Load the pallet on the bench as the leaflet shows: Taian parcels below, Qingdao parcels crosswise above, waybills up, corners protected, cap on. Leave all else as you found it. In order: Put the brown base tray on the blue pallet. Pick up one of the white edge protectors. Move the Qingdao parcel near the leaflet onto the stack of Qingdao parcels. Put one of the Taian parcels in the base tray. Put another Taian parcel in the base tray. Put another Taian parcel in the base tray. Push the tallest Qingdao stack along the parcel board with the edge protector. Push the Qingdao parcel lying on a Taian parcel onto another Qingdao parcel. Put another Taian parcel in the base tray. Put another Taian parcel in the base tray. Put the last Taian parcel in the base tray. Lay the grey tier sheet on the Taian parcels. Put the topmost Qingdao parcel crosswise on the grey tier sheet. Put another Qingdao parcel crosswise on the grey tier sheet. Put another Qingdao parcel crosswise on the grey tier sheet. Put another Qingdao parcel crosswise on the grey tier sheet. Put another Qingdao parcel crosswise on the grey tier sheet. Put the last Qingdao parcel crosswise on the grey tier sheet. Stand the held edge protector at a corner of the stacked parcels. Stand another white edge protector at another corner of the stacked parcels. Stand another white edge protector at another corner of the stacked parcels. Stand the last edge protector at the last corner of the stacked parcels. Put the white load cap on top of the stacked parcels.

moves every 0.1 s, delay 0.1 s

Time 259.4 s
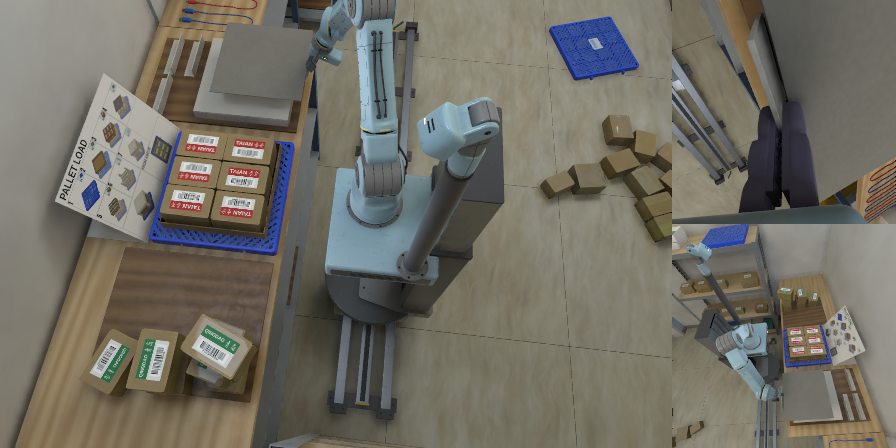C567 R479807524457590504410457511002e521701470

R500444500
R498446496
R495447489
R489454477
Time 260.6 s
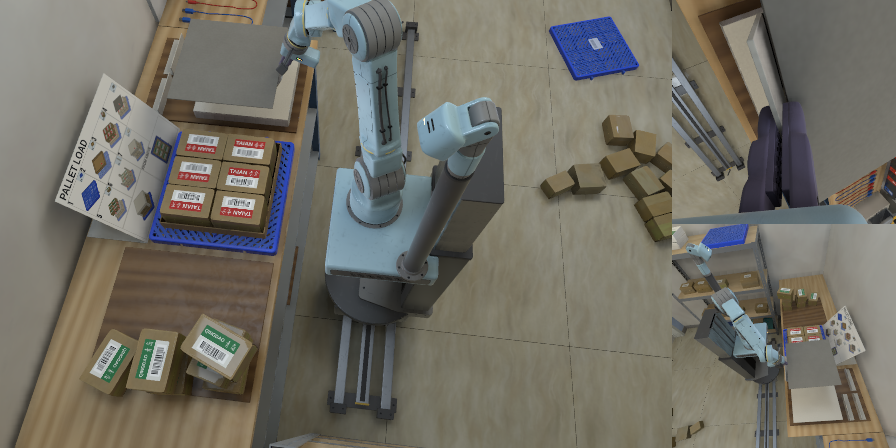C567 R461773481458591504410458511002e519678425

R483499447
R484499446
R486500447
R487500447
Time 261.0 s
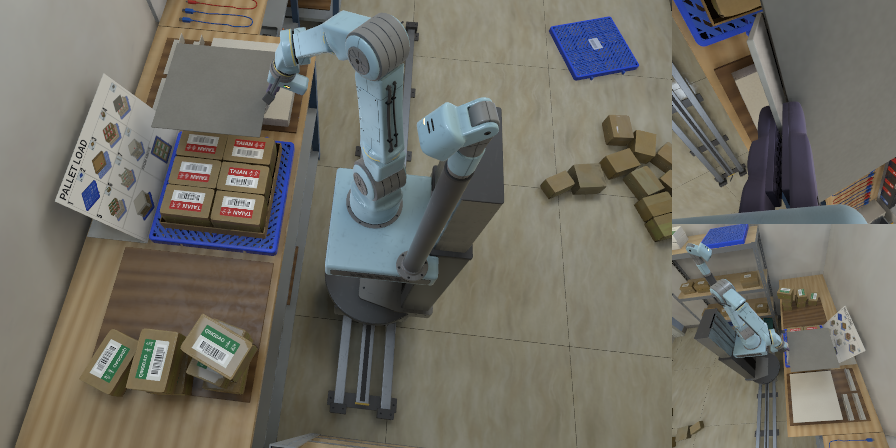C567 R455773461459591504410458511002e521676415

R488499445
R489499446
R490500446
R491500446499500500500
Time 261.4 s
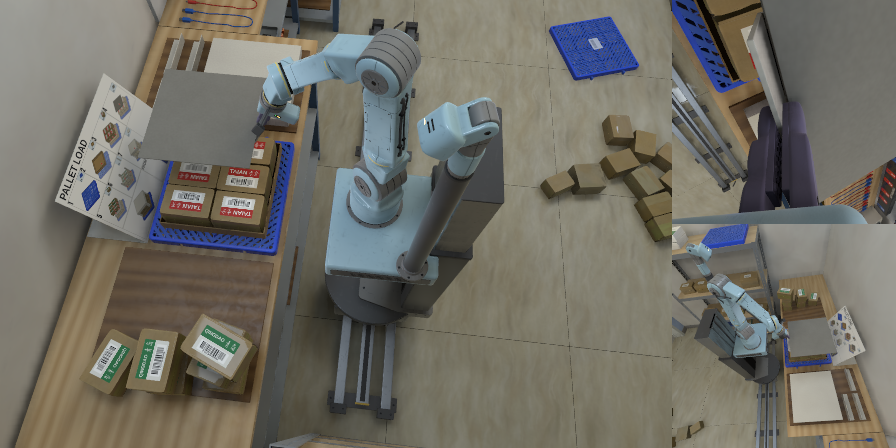C567 R450773434459591504410458511002e526675402

R491500444
R491499444
R492499445e503501483
R492500446e500501484
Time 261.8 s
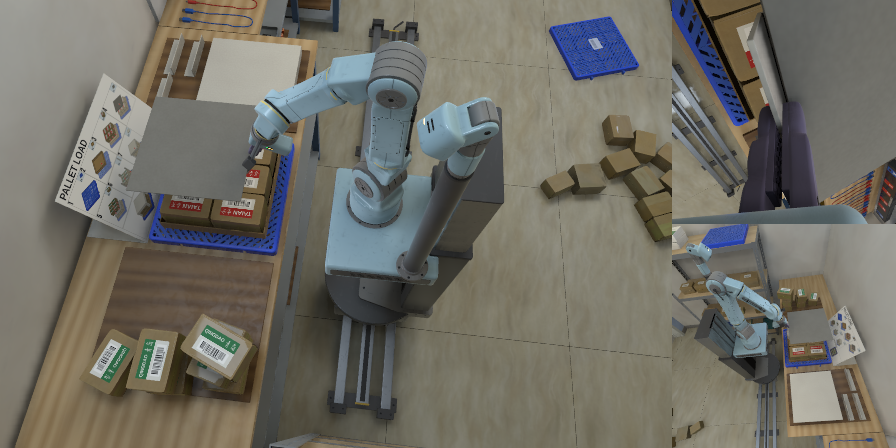C567 R447773413459591504409459511002e529675397

R492500449e498502489
R492500452499500500500e497502491
R494500458
R495500461
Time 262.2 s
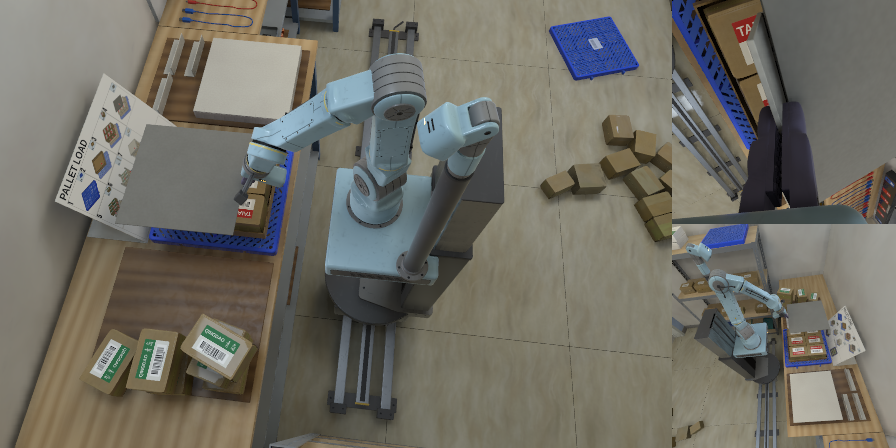C567 R444773392459591503409459511002e529675391

R496500460
R496499460
R497499459
R498500453
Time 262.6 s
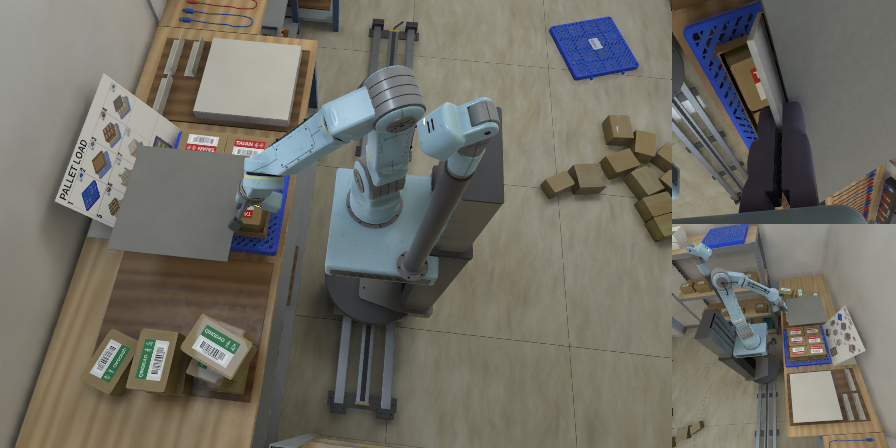C567 R442773374459591503409459511002e527676385

R499500447
R501500444500500499500
R503500444
R504500444
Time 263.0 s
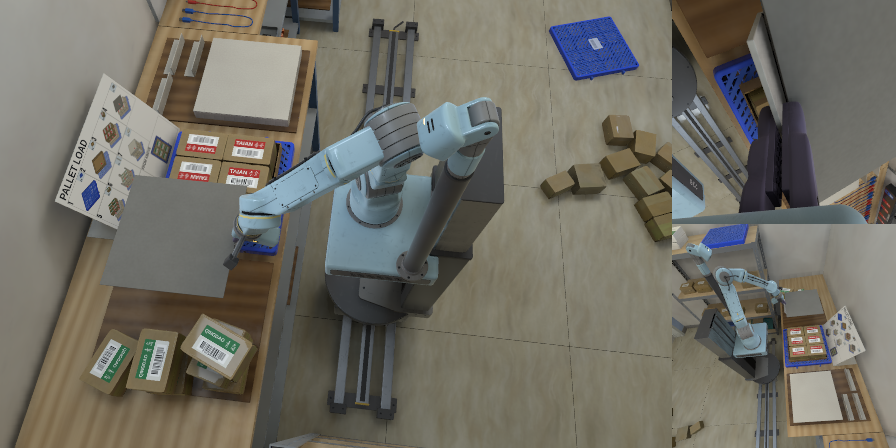C567 R442773351460592504409460512002e528681369

R506500445e504511476
R508500446499499500500e499507485
R509499447e500508484
R510499445e503512478
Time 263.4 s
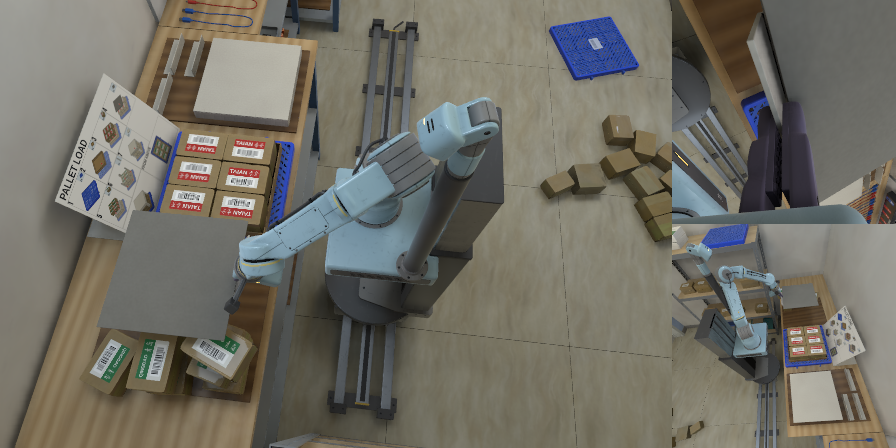C567 R446773325461592503409461511002e530687354

R510500445e505516473
R510500449
R509499455499500500500
R506499471
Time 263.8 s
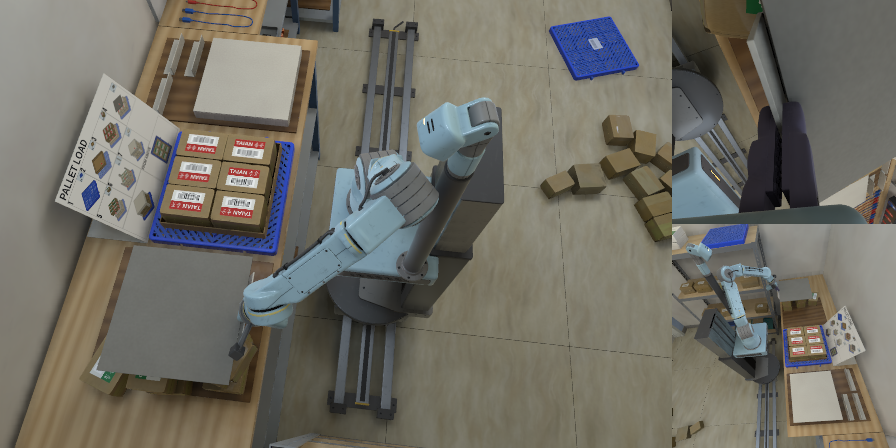C567 R450773302461592503409461511002e533694343

hold
hold
hold
R500500500
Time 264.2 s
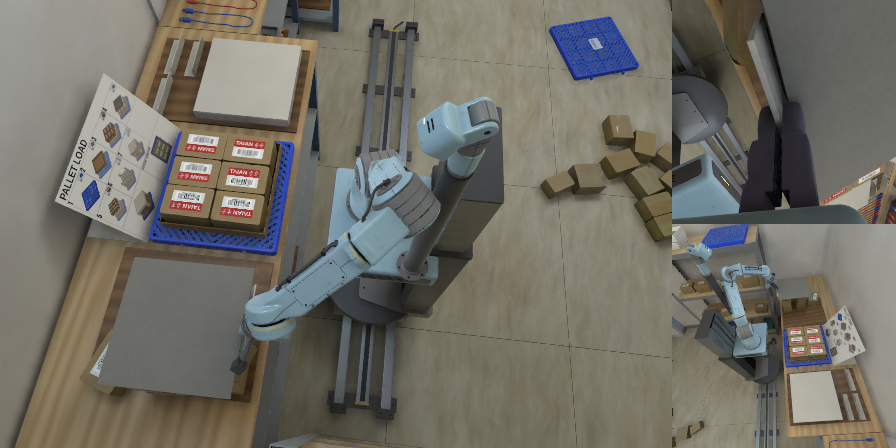C567 R450773300461592502409461512002e533695341

R500500499
hold
hold
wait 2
B499495500
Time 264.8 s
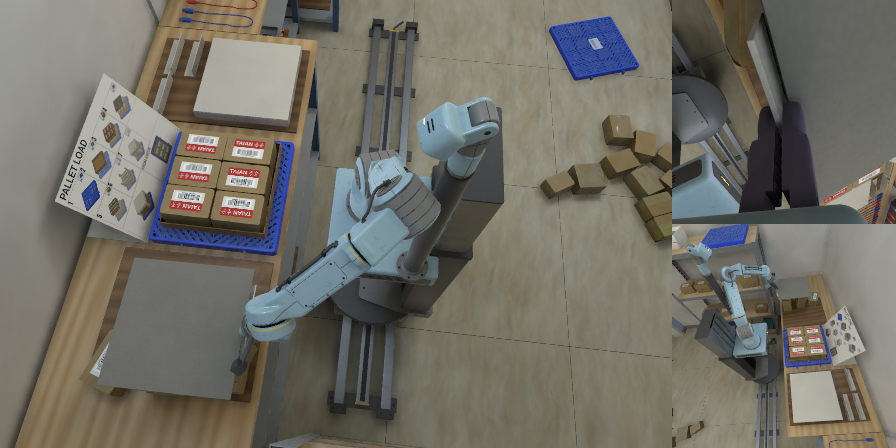C567 R450773299461592502409461512002e533695341

B499486500
R500499501 B501477500
B501469500
B499462500
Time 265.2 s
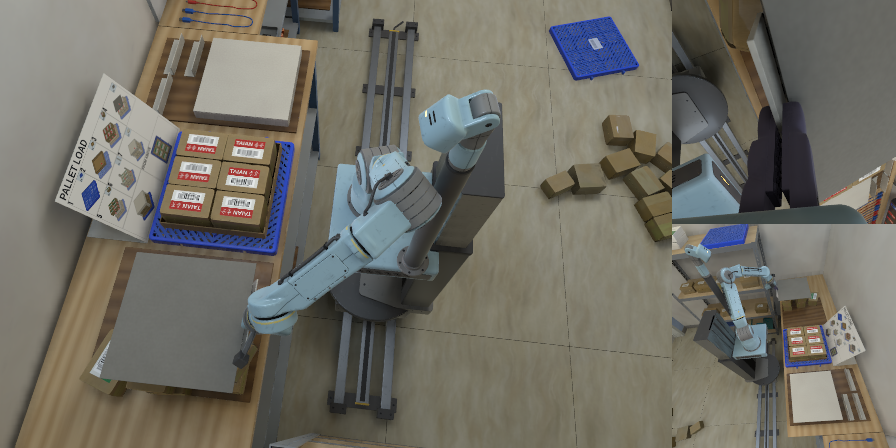C567 R451773304461592502409461512002e533696346

B499455500
B500450500
B500445500
B500440500
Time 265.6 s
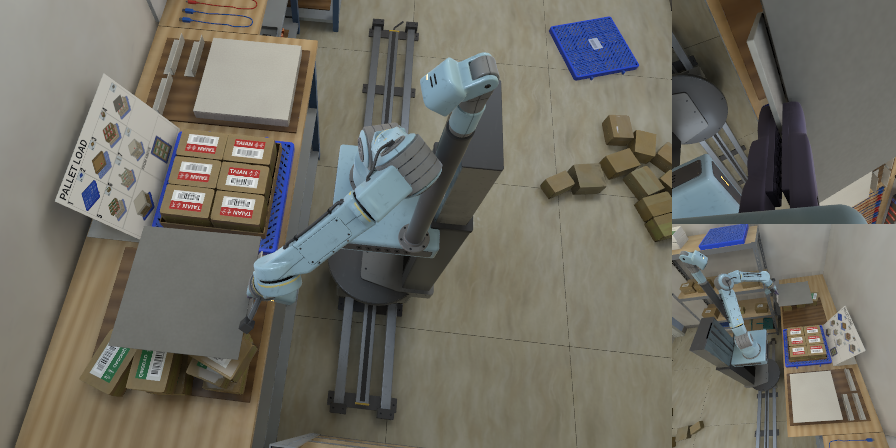C567 R453773323461592502409461512002e536696365

B500437500
B500435500
B500433500
B499432500
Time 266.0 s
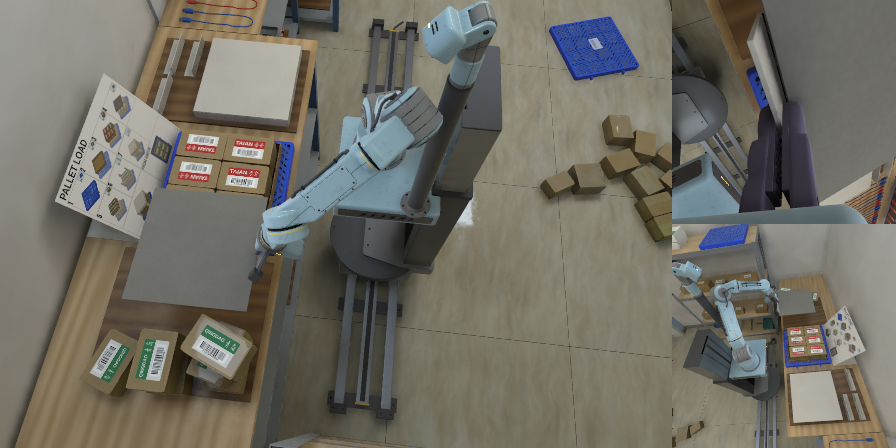C567 R456773351461592502409461512002e539696392

B499432499
B500435499
B500437500
B500440500
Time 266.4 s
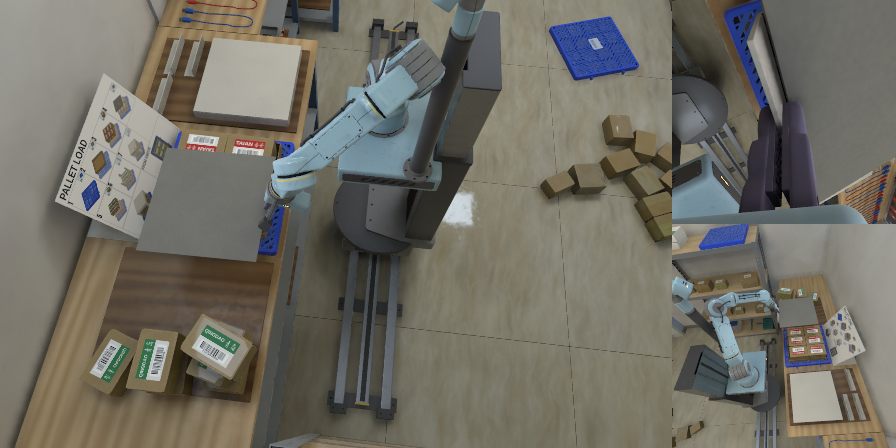C567 R459773380461592502409461512002e542696421

B500443500
B500448500
B500455500
B500462500
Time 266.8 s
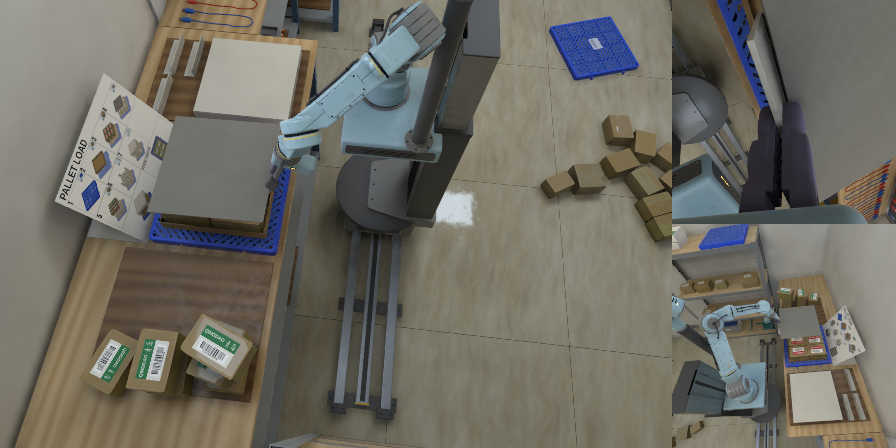C567 R462773405461592502409461512002e545696446

B500469500
B500477500
B500485500
B500493500
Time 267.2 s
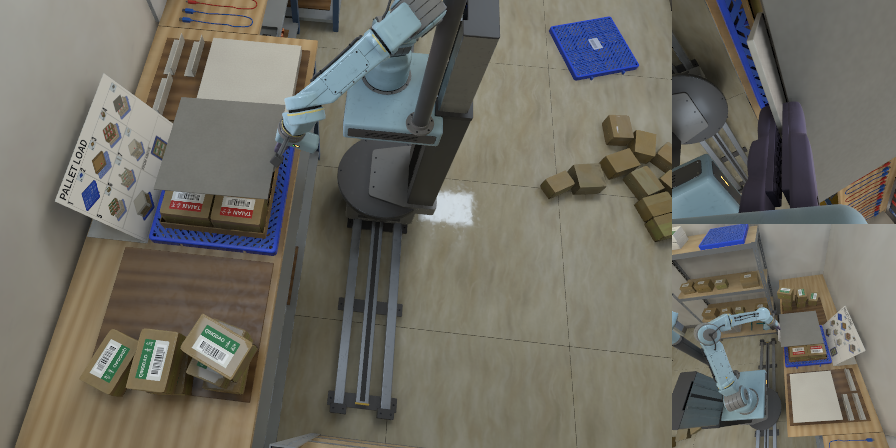C567 R464773420461592502409461512002e546696462

hold
hold
hold
hold
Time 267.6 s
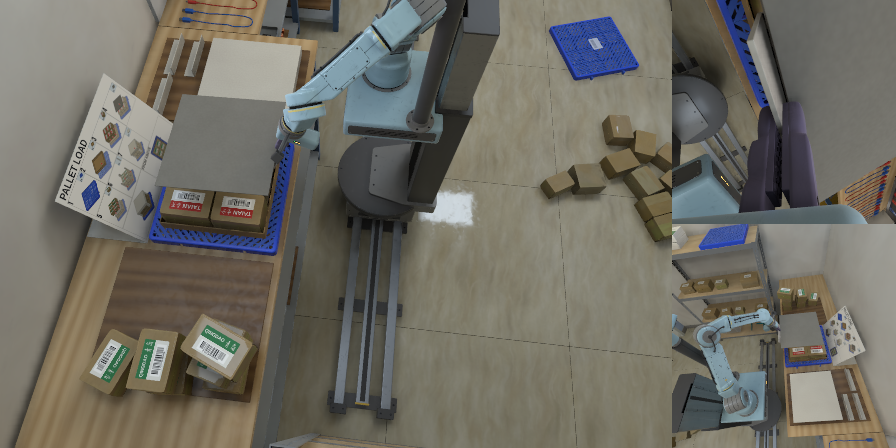C567 R464773421461592502409461512002e547696462

R500515500
R500531499
R499541498
R499542499e492514483
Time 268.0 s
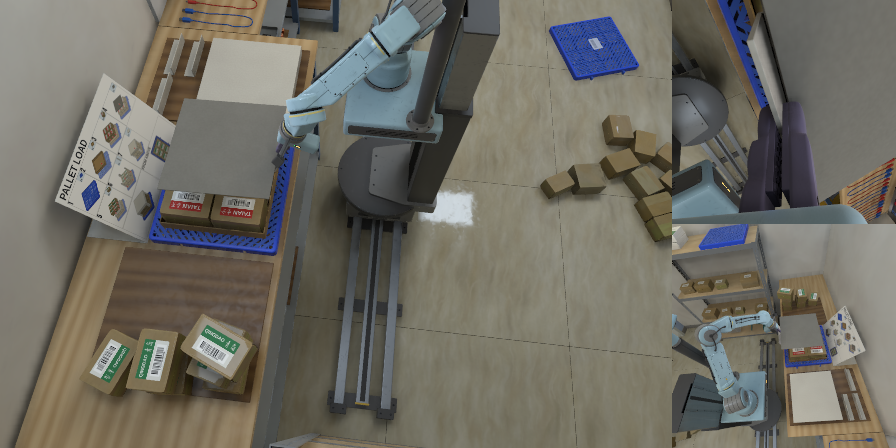C567 R464782420461592503409461512002e546700457

R500544500e490515483
R500543499e491517483
R501540499
R500532500
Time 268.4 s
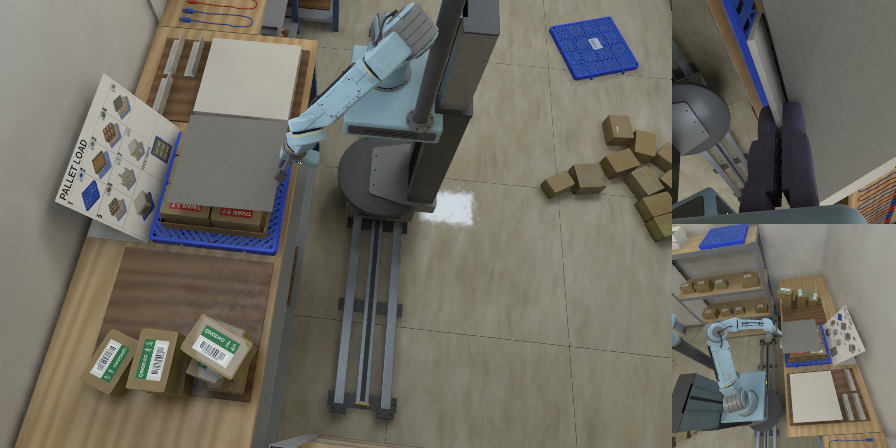C567 R464801420461592503409461512002e542707449

R500519500
hold
hold
hold
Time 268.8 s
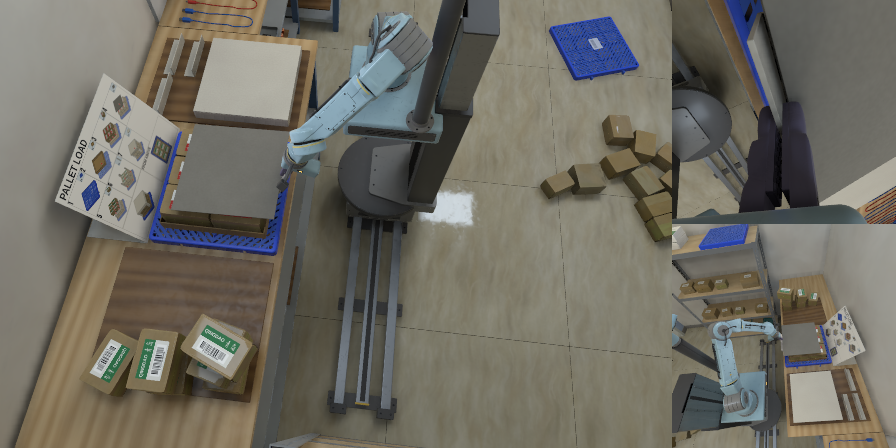C567 R464808420461592503409461512002e540710447

hold
hold
R500513500501500501500
R500525500502500502500
R499526500502501502500
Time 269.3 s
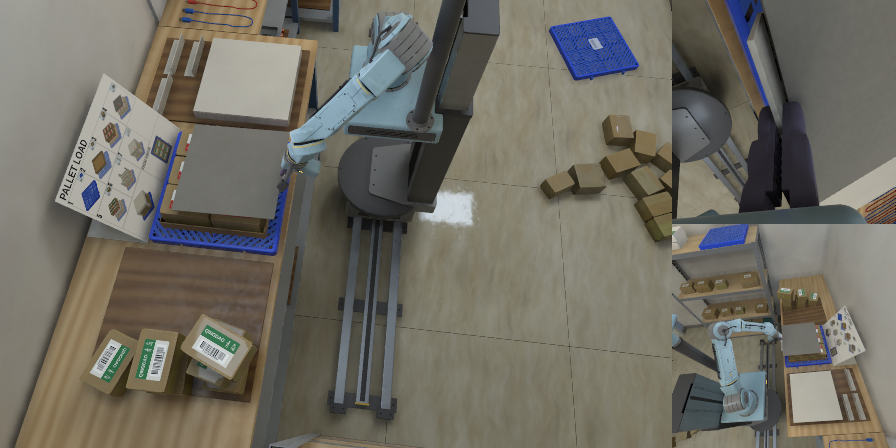C567 R464810420461592503409460512002e540711446

R500519500
R499509501499500495500
R499501501499500488500
R498496501498500485500e473491510
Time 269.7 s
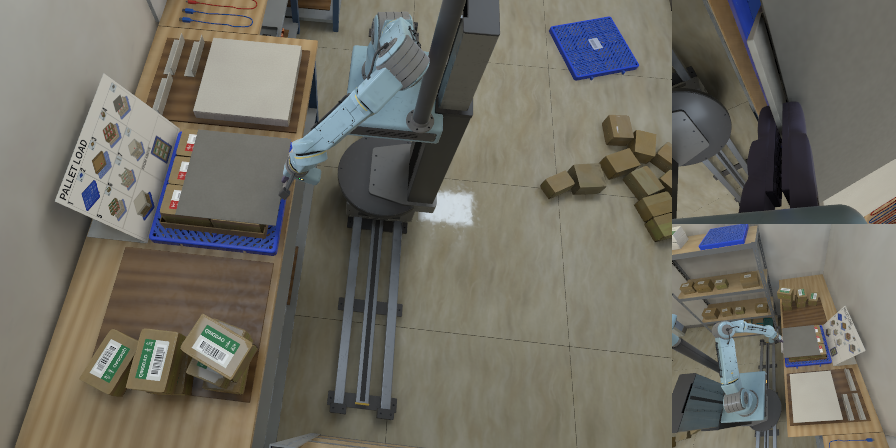C567 R464819420462592505408461512002e538716442

R502497499498500486500e481496506
R513498497499499491500e501500500
R524499497e523503495
R530499497500500499500e532504494
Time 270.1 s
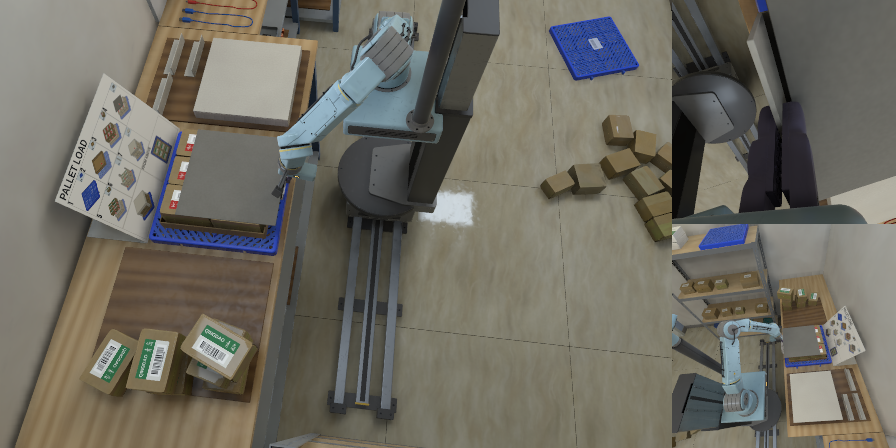C567 R465818420480598502403480512002e531714445

R526500497e530504495
R515500498e520504496
R507500498e511504496
R500499494500500502500
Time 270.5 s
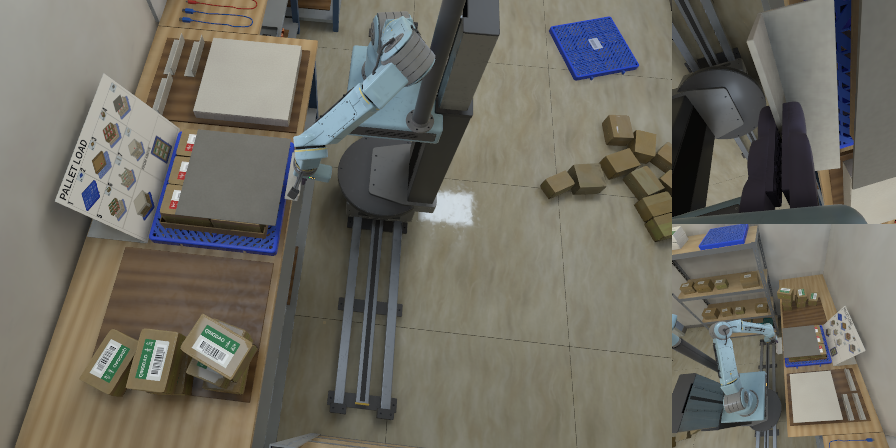C567 R476817418481598502403481512002e543715443

R496498489500500503500
R495497486501500503500
R494498487501500503500
R488498493
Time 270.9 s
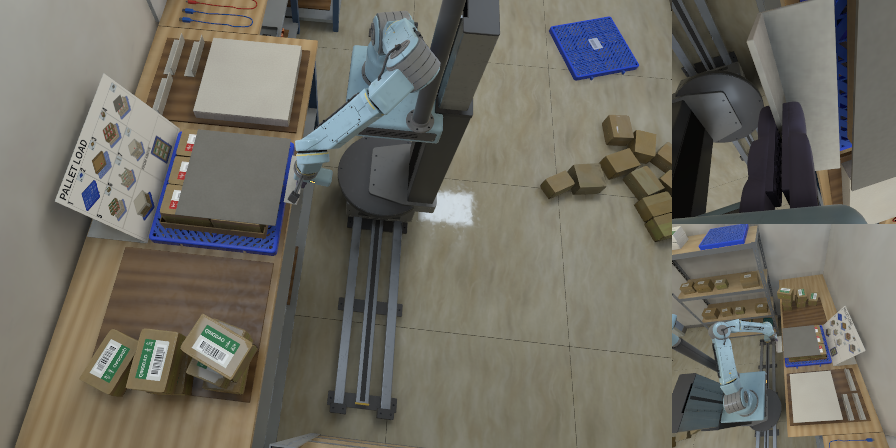C567 R475817414477597503403477512002e547719439

R481499500
R478500503
R478500502e481501500
R479500502
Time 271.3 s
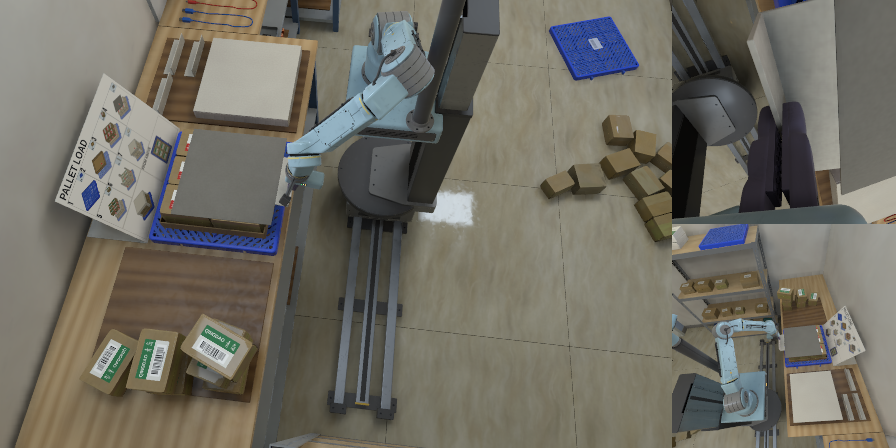C567 R468816413476597503404476512002e542721439

R480500503
R488500502
R495500500e499504498
Re503503498
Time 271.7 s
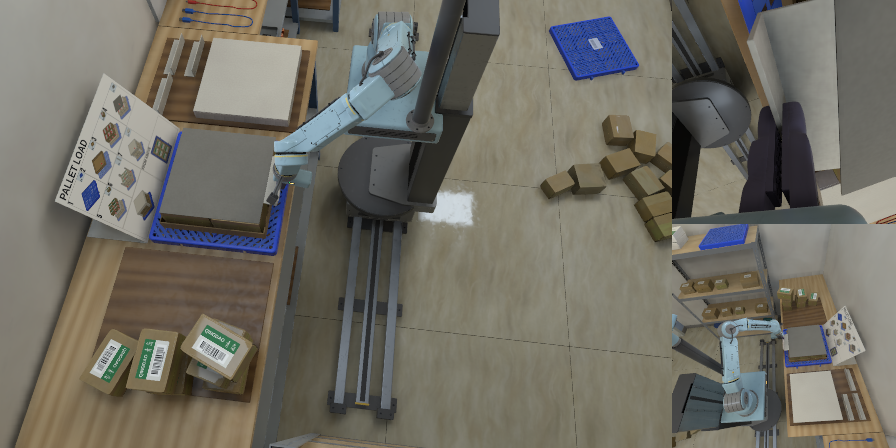C567 R460816414476597503404476512002e535722438

hold
hold
hold
hold
Re495495504
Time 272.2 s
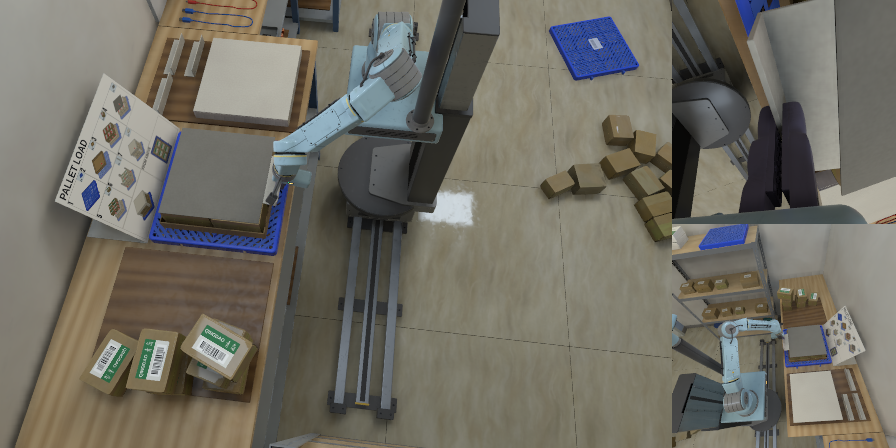C567 R460816414476597503404476512002e536723438

Re490490508
Re487488509
Re487489509
R503496501
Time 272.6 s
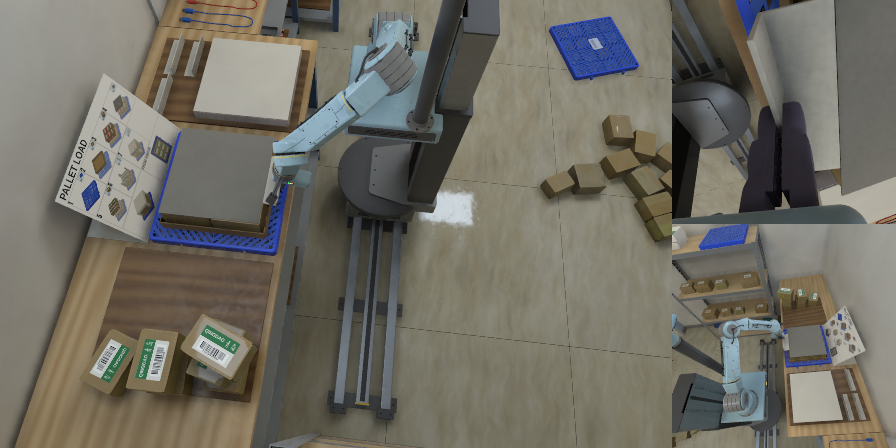C567 R460816414476597503404476512002e532719440

R509486504
R514473508
R513459515e517470523
R509453523e515465530
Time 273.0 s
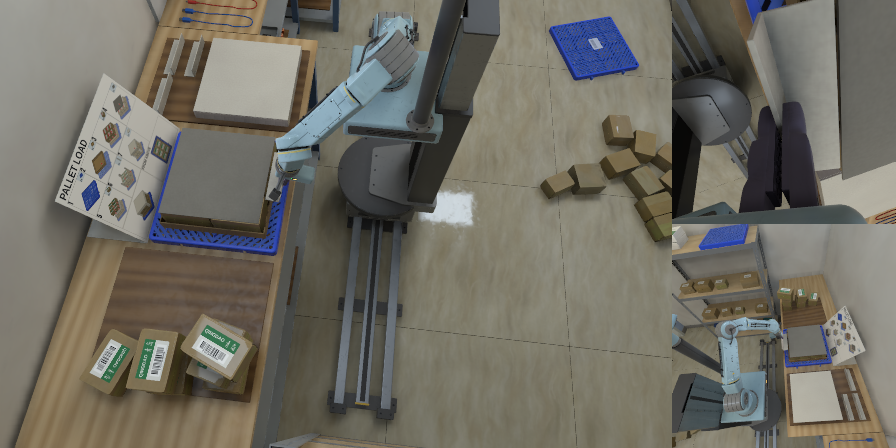C567 R463810416476597503404476512002e535713445

R506451531e513464535
R505452536e513465538
R505453539e512467541
R504456537e511470541
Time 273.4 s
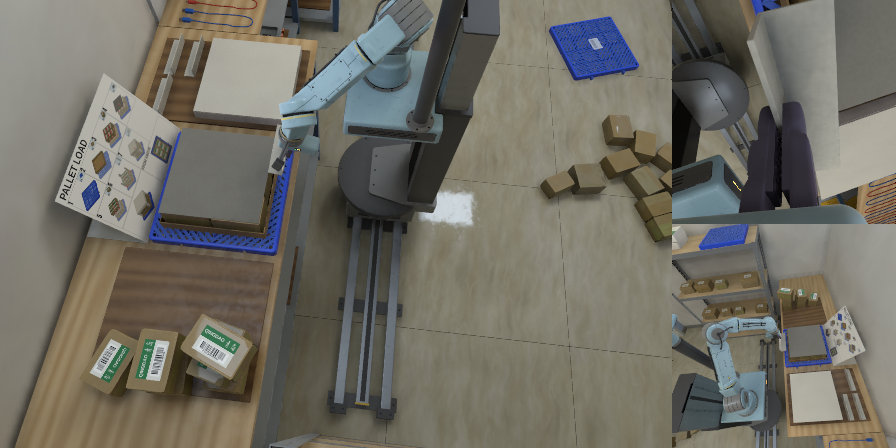C567 R466789428476597502404476512002e540697460

R503460534e509474540
R503469526e504480535
R501485513e500490520
R500496503
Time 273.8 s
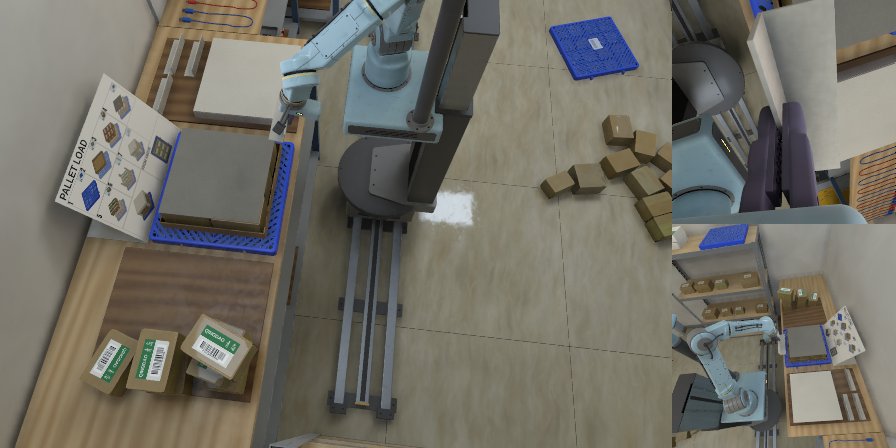C567 R468772442476597502404476512002e544686477

hold
hold
hold
R499499501
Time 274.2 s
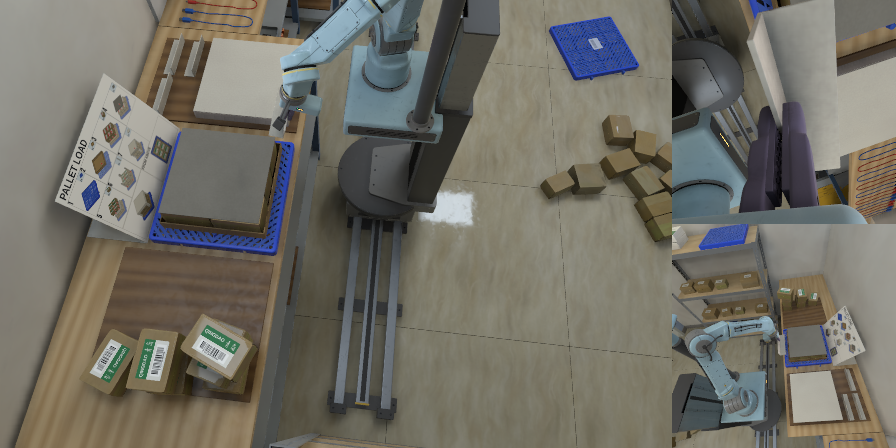C567 R468771443476597503404476512002e543685479

R498498503
R496497505
R494496507
R493495510500501501500e500499502
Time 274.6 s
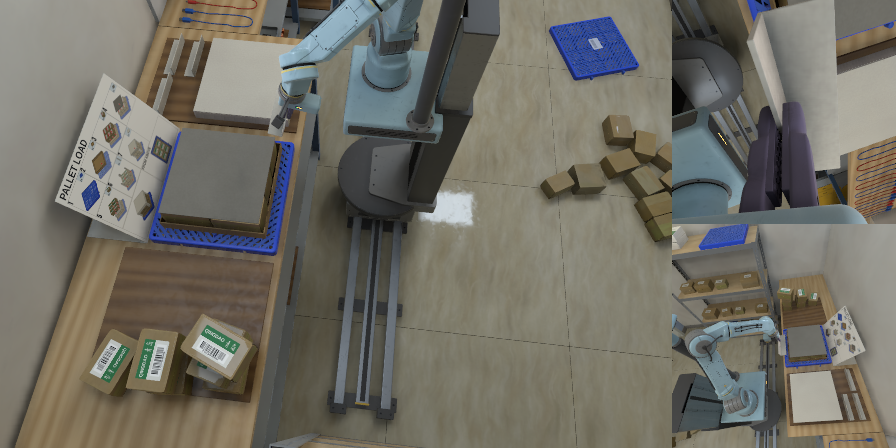C567 R467771444476597503404476512002e543685479

R492493513e501499503
R491492515e500498504
R490491517500501500500e499497506
R490490518e499497507
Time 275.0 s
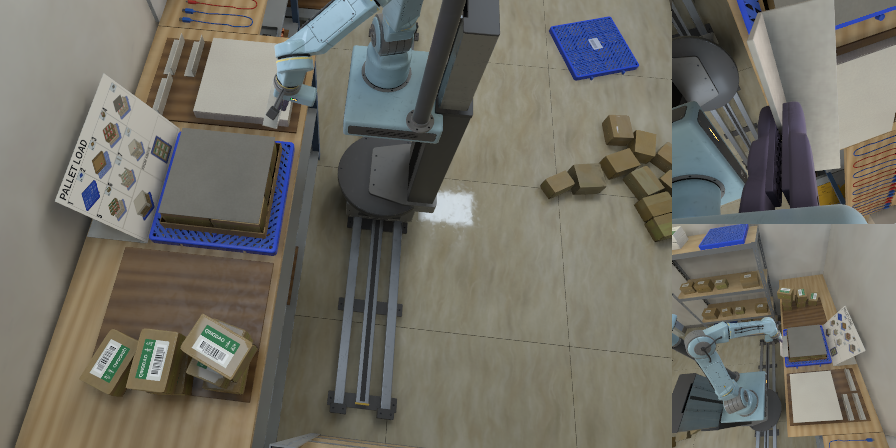C567 R463767450475597503404475513002e543684482

R491489519500501501500e500497507
R492487519501502501500e502496508
R495486518501502501500e503496508
R498486515500502501500e505496509
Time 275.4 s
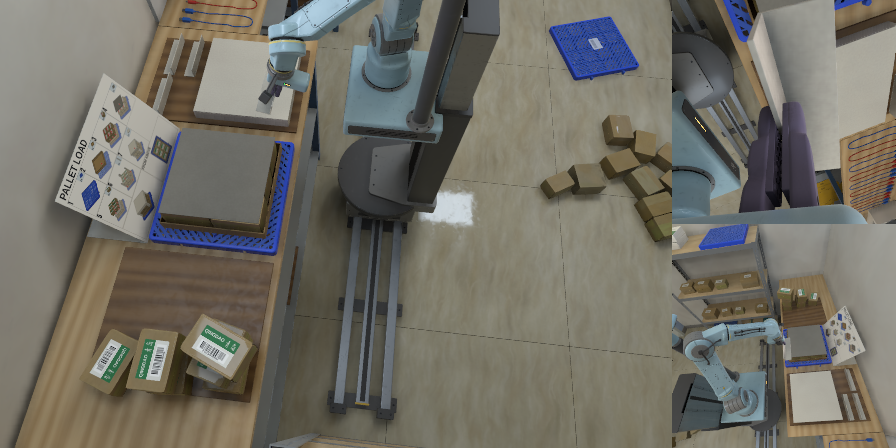C567 R460763458475597504404474515002e543683484

R502487511500502501500e507497509
R504487508e508497509
R506487505501502501500e508497509
R507488504e508497509
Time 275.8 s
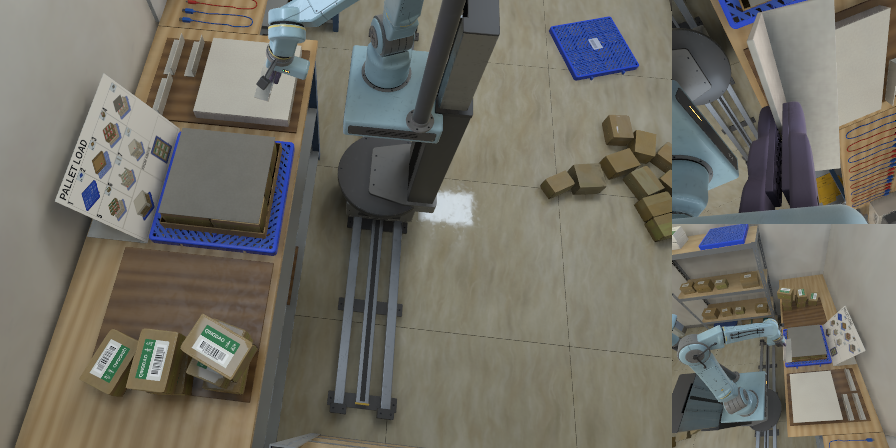C567 R460757463474596504405473517002e546681489

R507488504500502501500e508497510
R507488504500503501500e507497511
R507489504500503501500e506497512
R507490505501502501500e505496513
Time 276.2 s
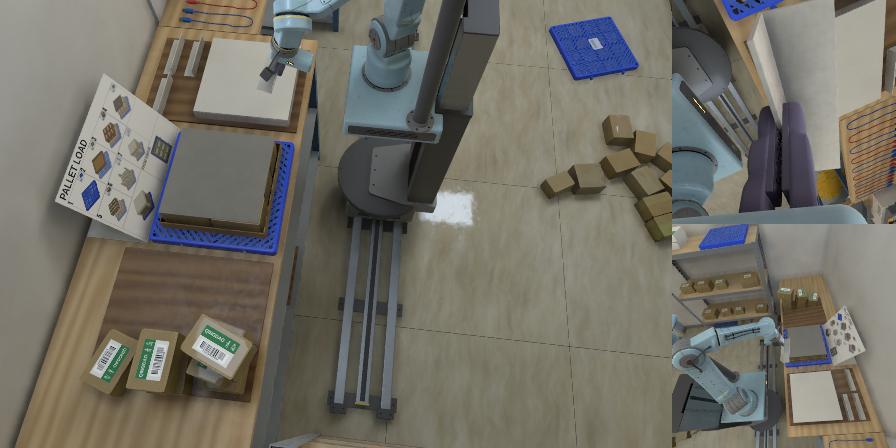C567 R463752465472596506406472520002e549680493

R506490506501502501500e504496514
R505491506500503501500e502496515
R505492506500503501500e501497515
R505493506e501497515
